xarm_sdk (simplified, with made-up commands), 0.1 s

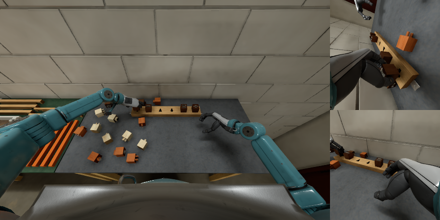R 413 -215 103, 1 62 -78, 100 0 1, 59, tips 15 10 125, 21 83 125, 4 84 125. L 573 189 78, 49 1 -87, 1 100 2, 34, tips 15 -22 124, 21 -71 125, 4 -71 125. Base. Camera 107 0 641, 61 0 -79, 0 -100 0
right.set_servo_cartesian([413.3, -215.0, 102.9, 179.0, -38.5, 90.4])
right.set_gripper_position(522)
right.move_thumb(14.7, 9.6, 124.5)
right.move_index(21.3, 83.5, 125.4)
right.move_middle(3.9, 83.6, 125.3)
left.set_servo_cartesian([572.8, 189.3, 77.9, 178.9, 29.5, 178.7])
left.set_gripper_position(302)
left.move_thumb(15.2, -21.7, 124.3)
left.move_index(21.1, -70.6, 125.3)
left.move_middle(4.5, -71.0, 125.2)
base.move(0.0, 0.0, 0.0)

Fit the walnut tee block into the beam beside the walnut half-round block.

right.set_gripper_position(526)
right.move_thumb(14.8, 9.3, 124.5)
right.move_index(21.2, 83.7, 125.4)
right.move_middle(4.0, 83.7, 125.3)
left.set_servo_cartesian([572.9, 189.2, 76.0, 179.5, 30.0, 179.0])
left.set_gripper_position(170)
left.move_thumb(17.2, -48.2, 116.4)
left.move_index(20.3, -52.5, 120.4)
left.move_middle(4.8, -61.1, 122.3)
base.move(-0.1, 0.1, 0.0)
